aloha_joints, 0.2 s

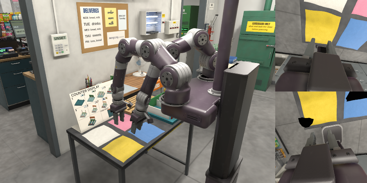R joints -58 41 57 59 -40 19 96, 325 144 190, 25 0 -97, 0 -100 0, 40. L joints -6 55 25 83 0 18 6, 465 146 193, -1 0 -100, 0 -100 0, 40. Torso joints 957. Base. Camera -339 894 832, 61 -70 -37, -76 -65 -1
[-0.109, 0.954, 0.442, 1.441, 0.002, 0.310, 0.107, 0.42, -1.013, 0.712, 1.001, 1.034, -0.700, 0.336, 1.668, 0.42, 0.957, 0.000, 0.000, 0.000]

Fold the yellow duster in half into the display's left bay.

[-0.109, 0.955, 0.443, 1.436, 0.002, 0.312, 0.106, 0.42, -1.011, 0.715, 0.999, 1.032, -0.699, 0.336, 1.665, 0.42, 0.951, 0.000, 0.000, 0.000]
